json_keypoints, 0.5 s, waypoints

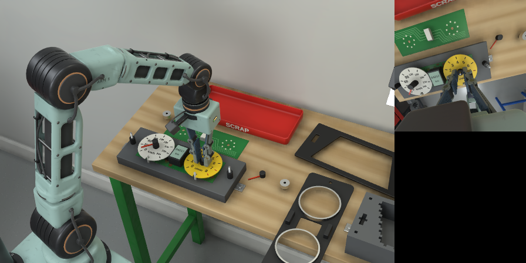R 424 -72 43, -1 0 -100, 12 -99 0, 17. Base. Camera -358 -755 1163, 53 47 -70, 59 -80 -9
{"arm": {"points": [424.9, -72.3, 162.7, 422.0, -53.8, 42.8, 426.5, -90.2, 42.7]}, "base": [0.0, 0.0, 0.000]}

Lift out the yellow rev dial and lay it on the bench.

{"arm": {"points": [424.9, -75.9, 200.5, 422.5, -61.3, 80.5, 426.1, -89.9, 80.4]}}
